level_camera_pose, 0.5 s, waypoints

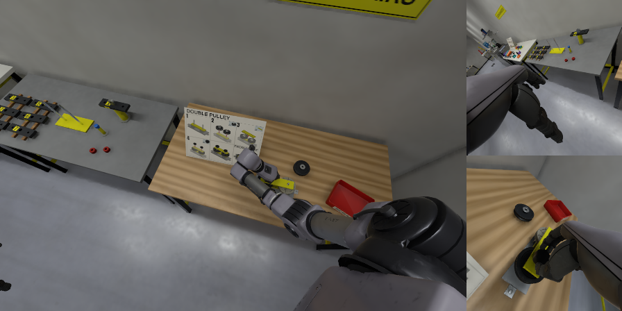R 168 912 336, 0 100 0, 99 0 -16, 31, tips 16 29 123, 23 74 125, 5 76 125, -11 40 64, -27 38 58. L -605 571 -39, 0 100 0, 69 0 -73, 96, tips 15 12 123, 26 -105 124, 5 -106 125, -16 -106 122, -40 -102 103. Base. Camera 1882, 0 90 44, 100 0 0
R542728334500600500599500484031t500500500i500500500m500500500r500500500l500500500 L349643240500600500569500427096t500500500i500500500m500500500r500500500l500500500 B500500500

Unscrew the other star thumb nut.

R541728334499600500565500576015t503536484i498476494m500476492r500501494l500500496
